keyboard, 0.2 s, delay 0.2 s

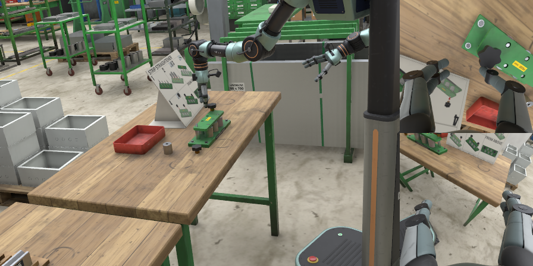R 459 581 2108, -87 50 1, -14 -25 96, 126, tips 0 -75 146, 12 74 147, -12 74 147. L -45 618 1925, 0 100 0, 9 0 -100, 55, tips 0 33 145, 12 -40 146, -12 -40 146. Base. Camera 722, -4 37 93, 99 11 0

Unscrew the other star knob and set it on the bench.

L> d10 r1 s23 z13 thumb 0 2 -1
